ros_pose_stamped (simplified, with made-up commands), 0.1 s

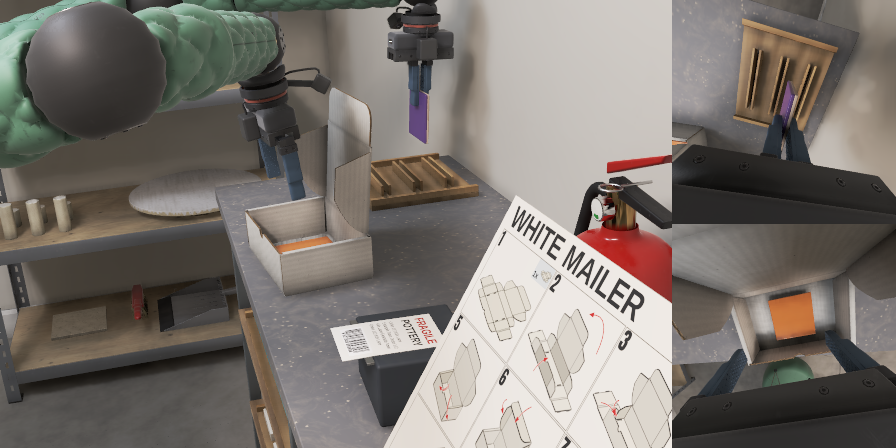R 741 -27 932, 12 3 -99, 17 -99 -1, 110. L 1034 246 967, -6 -1 -100, 100 5 -6, 8. Base. Camera 601 -1273 1331, 16 92 -36, 98 -19 -7
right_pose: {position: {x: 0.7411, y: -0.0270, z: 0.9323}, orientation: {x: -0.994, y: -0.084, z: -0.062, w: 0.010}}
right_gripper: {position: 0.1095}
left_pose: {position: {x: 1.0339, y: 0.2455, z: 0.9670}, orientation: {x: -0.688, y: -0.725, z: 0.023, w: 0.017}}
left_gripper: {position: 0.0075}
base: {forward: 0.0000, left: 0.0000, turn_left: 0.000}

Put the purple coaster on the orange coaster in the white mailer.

right_pose: {position: {x: 0.7176, y: -0.0038, z: 0.9597}, orientation: {x: -0.986, y: -0.096, z: -0.137, w: 0.024}}
left_pose: {position: {x: 0.9867, y: 0.2321, z: 0.9837}, orientation: {x: -0.671, y: -0.738, z: 0.063, w: 0.047}}
left_gripper: {position: 0.0002}
base: {forward: 0.0001, left: 0.0000, turn_left: 0.000}
